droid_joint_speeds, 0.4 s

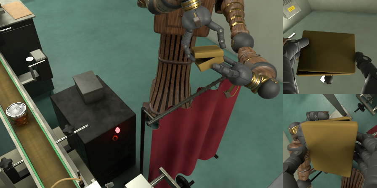R joints 99 -17 33 22 -104 110, 739 55 664, 31 44 -84, 21 -90 -39, 88, tips 0 -55 145, 23 51 146, 0 51 147, -23 51 146. L joints 73 5 29 -65 92 -10, 751 83 627, -4 -92 38, 92 12 38, 104, tips 0 58 146, 23 -48 147, 0 -64 146, -23 -87 141. Torso joints 659. Camera 1470 -81 1171, -70 -7 -71, -12 99 2

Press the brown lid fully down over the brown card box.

[-0.07, 0.03, 0.05, 0.12, 0.02, -0.09, 0.23, 0.000, -0.010, 0.000, 0.000, 0.010, 0.000, 0.000, 0.011, 0.000, 0.000, 0.010, 0.000, 0.00, 0.00, 0.01, 0.00, 0.00, 0.00, 0.29, 0.000, 0.000, 0.000, 0.000, 0.000, 0.000, 0.000, 0.000, 0.000, 0.000, 0.000, 0.000, 0.000]
